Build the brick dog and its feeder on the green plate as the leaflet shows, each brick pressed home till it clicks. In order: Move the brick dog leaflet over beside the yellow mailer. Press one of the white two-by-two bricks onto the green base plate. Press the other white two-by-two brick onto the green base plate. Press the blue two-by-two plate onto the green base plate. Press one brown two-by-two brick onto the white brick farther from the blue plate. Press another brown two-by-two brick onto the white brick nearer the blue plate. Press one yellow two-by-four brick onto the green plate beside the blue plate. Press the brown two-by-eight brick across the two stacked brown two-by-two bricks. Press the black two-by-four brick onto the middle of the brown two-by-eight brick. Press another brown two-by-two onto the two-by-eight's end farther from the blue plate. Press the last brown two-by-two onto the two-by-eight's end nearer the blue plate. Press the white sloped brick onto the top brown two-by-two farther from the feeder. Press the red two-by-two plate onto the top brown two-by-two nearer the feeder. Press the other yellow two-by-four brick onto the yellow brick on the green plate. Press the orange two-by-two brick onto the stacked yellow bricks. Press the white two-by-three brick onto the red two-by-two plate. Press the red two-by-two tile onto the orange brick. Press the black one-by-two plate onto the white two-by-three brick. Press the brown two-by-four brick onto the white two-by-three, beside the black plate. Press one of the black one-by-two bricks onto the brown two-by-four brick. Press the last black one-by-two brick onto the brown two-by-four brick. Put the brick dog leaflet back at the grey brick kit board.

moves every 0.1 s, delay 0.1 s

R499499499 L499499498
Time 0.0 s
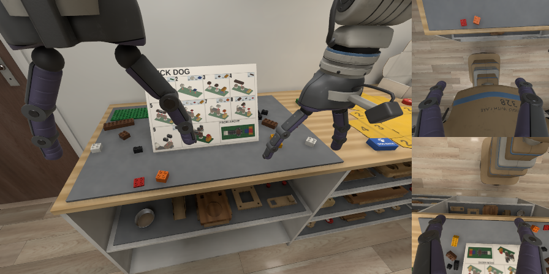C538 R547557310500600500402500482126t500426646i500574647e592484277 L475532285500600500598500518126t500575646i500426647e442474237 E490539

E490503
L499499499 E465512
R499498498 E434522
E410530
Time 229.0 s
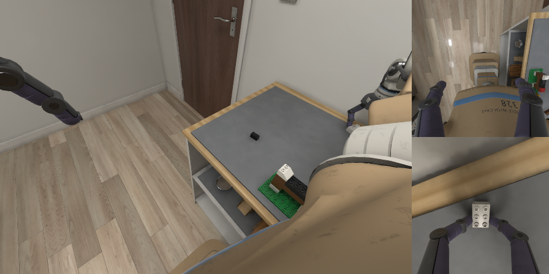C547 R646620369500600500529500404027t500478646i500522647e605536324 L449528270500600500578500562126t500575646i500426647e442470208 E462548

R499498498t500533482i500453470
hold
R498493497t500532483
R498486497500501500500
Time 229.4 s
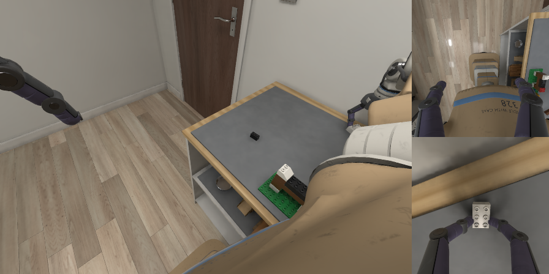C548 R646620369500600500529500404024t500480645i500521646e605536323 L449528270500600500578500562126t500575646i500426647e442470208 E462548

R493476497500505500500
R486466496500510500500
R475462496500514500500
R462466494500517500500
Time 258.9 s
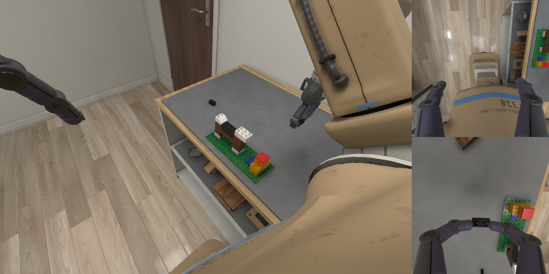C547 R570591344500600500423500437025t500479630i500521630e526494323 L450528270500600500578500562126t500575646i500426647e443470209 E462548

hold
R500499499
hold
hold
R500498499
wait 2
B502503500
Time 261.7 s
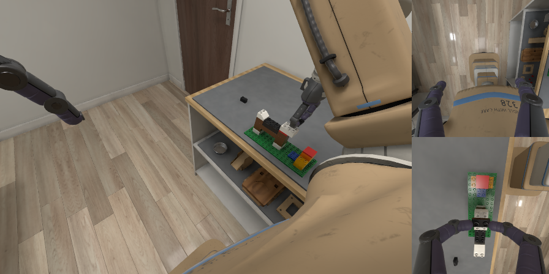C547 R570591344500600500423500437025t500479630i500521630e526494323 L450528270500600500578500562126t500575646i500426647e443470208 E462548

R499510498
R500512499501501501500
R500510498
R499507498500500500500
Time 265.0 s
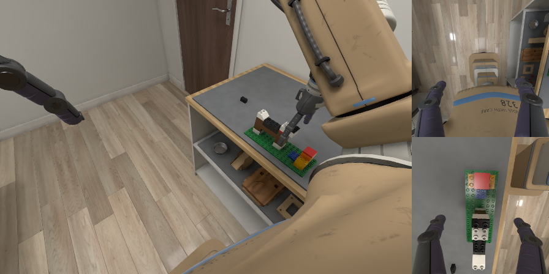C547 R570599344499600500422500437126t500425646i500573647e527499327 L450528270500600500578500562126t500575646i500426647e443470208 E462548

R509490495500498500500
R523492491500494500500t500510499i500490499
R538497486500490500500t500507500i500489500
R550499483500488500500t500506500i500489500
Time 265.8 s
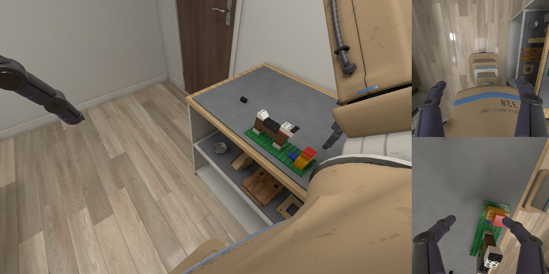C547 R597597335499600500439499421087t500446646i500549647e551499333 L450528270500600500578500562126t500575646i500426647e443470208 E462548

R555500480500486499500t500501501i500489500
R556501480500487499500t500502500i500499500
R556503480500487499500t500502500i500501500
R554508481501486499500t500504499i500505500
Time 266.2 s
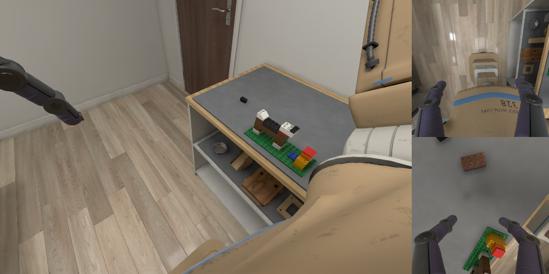C547 R622597328499600500456499410078t500448647i500543647e574501331 L449529270500600500578500562126t500575646i500426647e442470209 E462548

R552513482501486499500
R542519485500488499500
R532524488500490499500
R518522494501493498500
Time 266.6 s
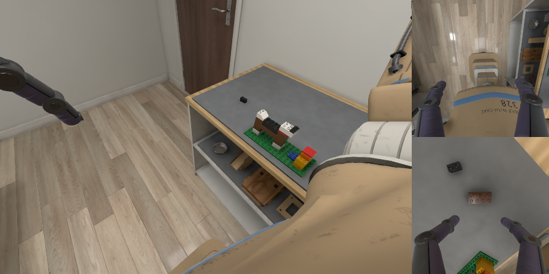C547 R643604321498600499475499403078t500452646i500547647e594511326 L449529270500600500578500562126t500575646i500426647e442470209 E462548

R507516497501496498500
R501507499
hold
R500499499
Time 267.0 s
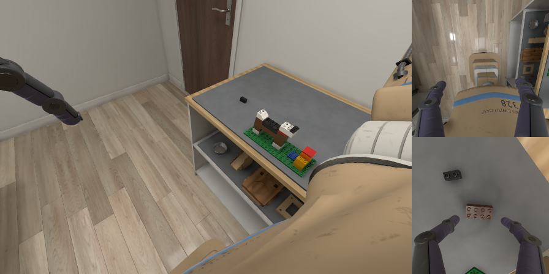C547 R648611319500600500482500402078t500452646i500547647e599517324 L449529270500600500578500562126t500575646i500426647e442470209 E462548

hold
hold
hold
R500502500500501500500
R500507500500503501500
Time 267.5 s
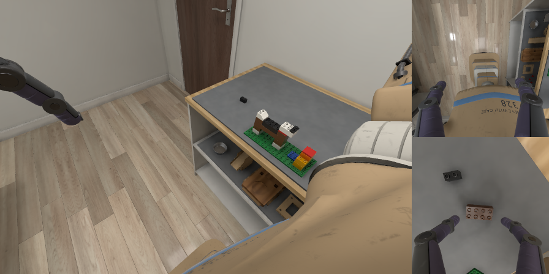C547 R648612319500600500482500402078t500452646i500547647e599517324 L449529270500600500578500562126t500575646i500426647e442470209 E462548

R500514500501503501500
R500518499501502500500
R500515499
R499509499
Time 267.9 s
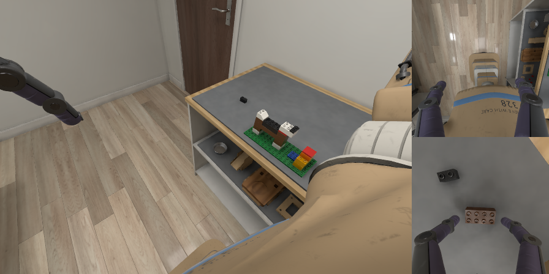C547 R648617320499600500479500402078t500452646i500547647e601520324 L449529270500600500578500562126t500575646i500426647e442470209 E462548

R499503499
hold
hold
Rt500504500i500495500
hold
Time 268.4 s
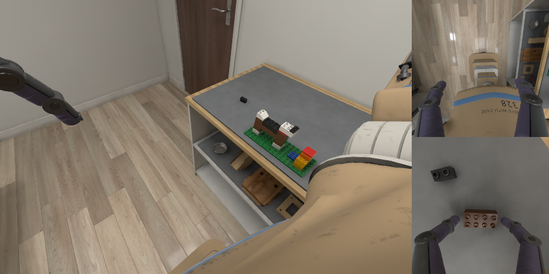C547 R648620320499600500479500402078t500452646i500547647e601521324 L449529270500600500578500562126t500575646i500426647e442470209 E462548

Rt500504500
R499499498t500505500i500495500
Ri500495500
R500499499t500505500i500495500
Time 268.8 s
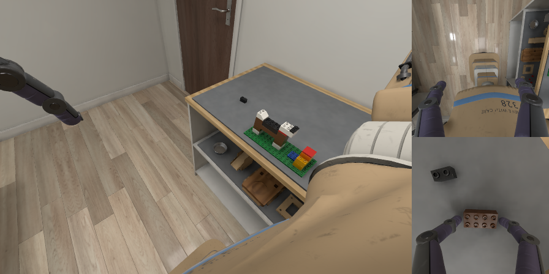C547 R648620320500600500479500402067t500458646i500541647e601521324 L449529270500600500578500562126t500575646i500426647e442470209 E462548

Rt500505500i500495500
Rt500505500i500495500
Rt500506499i500490498
Rt500520496i500470492
Rt500533490i500453481
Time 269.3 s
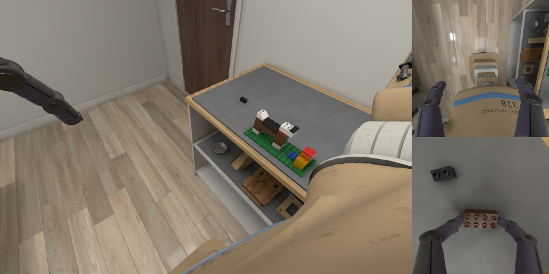C547 R648621320500600500479500402059t500462646i500538647e601521324 L449529270500600500578500562126t500575646i500426647e442470209 E462548

Rt500537487i500449477
R499497499500501500500t500538486i500448477
R499490499
R499481499500501500500
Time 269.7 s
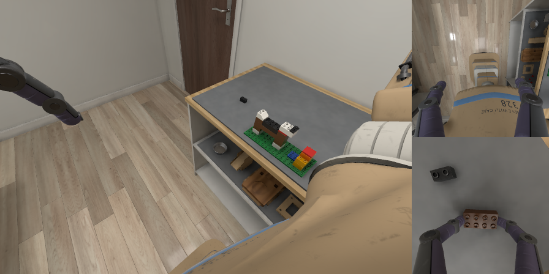C547 R648620320499600500478500402056t500464645i500537646e601520324 L449529270500600500578500562126t500575646i500426647e442470209 E462548

R497469499500504500500
R494458500500507500500
R486452503500509500500
R478450506500510500500
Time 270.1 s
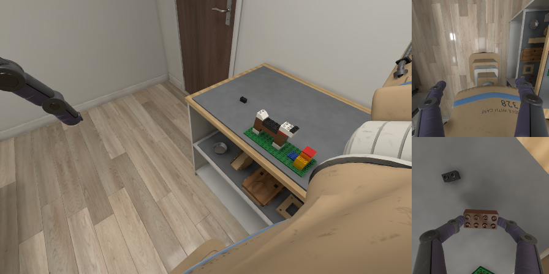C547 R647608320500600500472500404056t500464645i500537646e597514325 L449529270500600500578500562126t500575646i500426647e442470209 E462548

R469455510500510501500
R461462513500510501500
R454471515500510501500
R450479517500509501500
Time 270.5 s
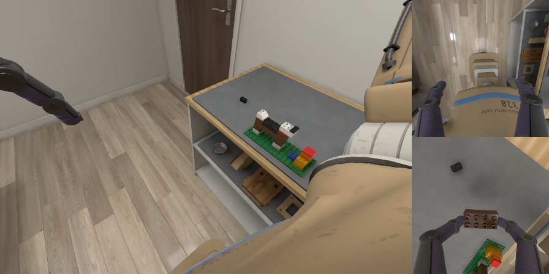C547 R632588325501600501457501410056t500464645i500537646e577499329 L449529270500600500578500562126t500575646i500426647e442470209 E462548

R448486518499510501500e450485505
R446491518499510501500e450489502
R445495518500510501500
R446497518500510501500
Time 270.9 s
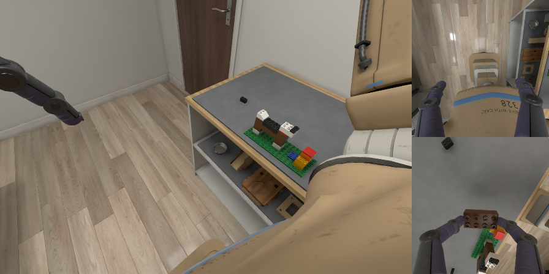C547 R609583334501600500444500417056t500464645i500537646e554494330 L449529270500600500578500562126t500575646i500426647e442470209 E462548

R447499518500510501500
R445501518500510501500
R447502517500510501500
R448503517500510501500
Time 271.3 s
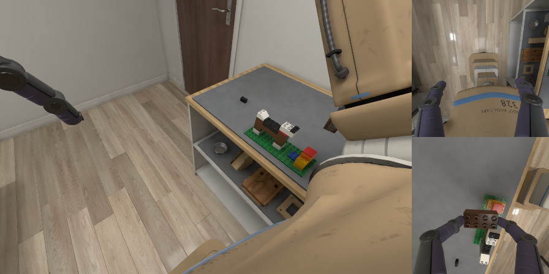C547 R586583342500600500432500427056t500464645i500537646e533495327 L450528270500600500578500562126t500575646i500426647e443470208 E462548

R453506515500509501500
R461510513501507501500
R475511508501505501500
R489510503500503501500
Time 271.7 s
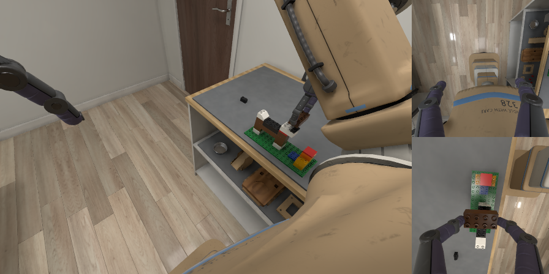C547 R569587348500600500424500435056t500464645i500537646e523497324 L450528270500600500578500562126t500575646i500426647e443470209 E462548

R496506500
hold
R500499498501500500500
hold
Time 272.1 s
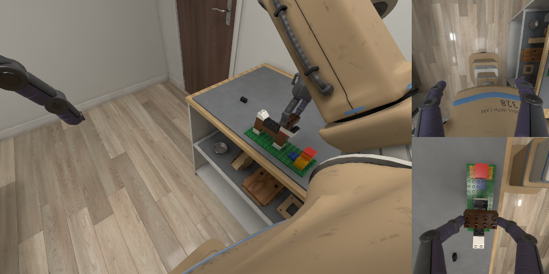C548 R566590349500600499423499437056t500464645i500537646e522499324 L450528270500600500578500562126t500575646i500426647e443470208 E462548

hold
R501500499
R501502499501499499500
R501502499
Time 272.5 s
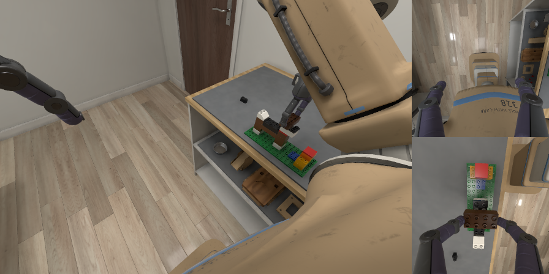C547 R566591349500600500423500437056t500464645i500537646e521500325 L450528270500600500578500562126t500575646i500426647e443470209 E462548

R500501499
hold
R500500498
R501500498
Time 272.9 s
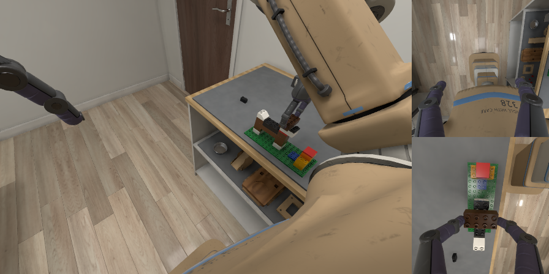C547 R566592349500600501423501436056t500464645i500537646e521500325 L450528270500600500578500562126t500575646i500426647e443470208 E462548

R501500498
R500501498
R500501498
R500500499
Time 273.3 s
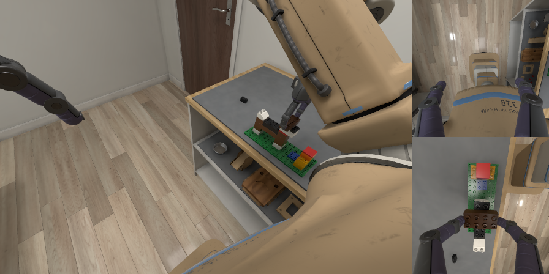C547 R566593349501600501423501436056t500464645i500537646e521501326 L450528270500600500578500562126t500575646i500426647e443470208 E462548

hold
hold
R500503499
R500506499
R500509499
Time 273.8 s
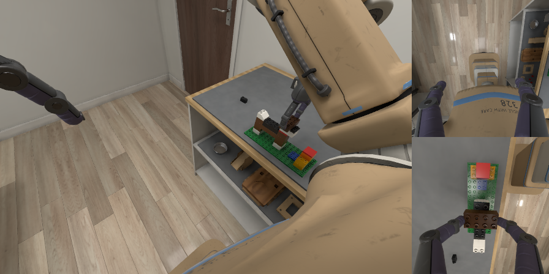C547 R567593349501600501423501436056t500464645i500537646e521502326 L450529270500600500578500562126t500575646i500426647e443470209 E462548

R500509499
R499509499
R499508499
R500503499
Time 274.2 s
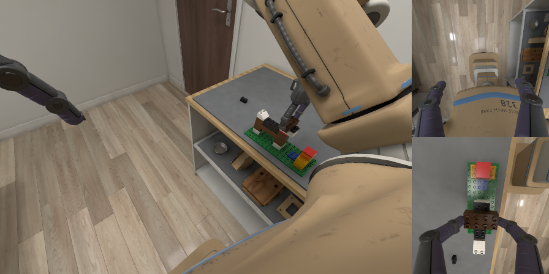C547 R567594350501600501423501436056t500464645i500537646e522502327 L450529270500600500578500562126t500575646i500426647e443470210 E462548

R500499499
R500499498
R500499498
hold
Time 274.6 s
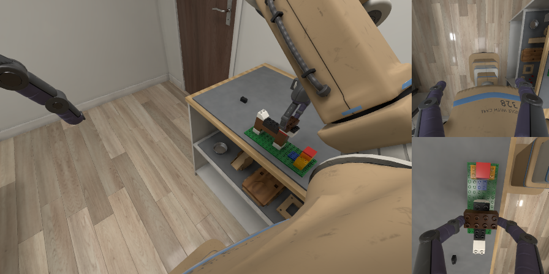C547 R567593349500600501423501436056t500464645i500537646e521502326 L450529270500600500578500562126t500575646i500426647e443470209 E462548

hold
Rt500519496i500471493
R499498499t500501500i500499500
Rt500498500i500502500
R500496499t500496500i500504500
R500489498t500491500i500508500
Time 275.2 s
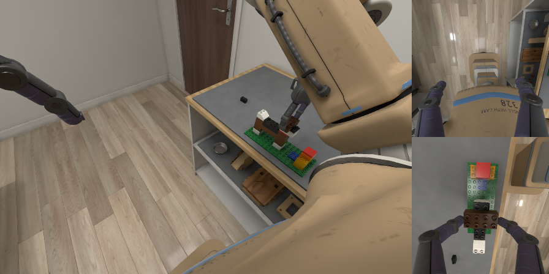C547 R566593349500600501423501436061t500462645i500539646e521502326 L450528270500600500578500562126t500575646i500426647e443470209 E462548

R499484501500498500500t500490500i500509500
R494487513500489500500t500494500i500506500
R489492527500477500500i500502500
R486497536500469500500t500500501e506504506
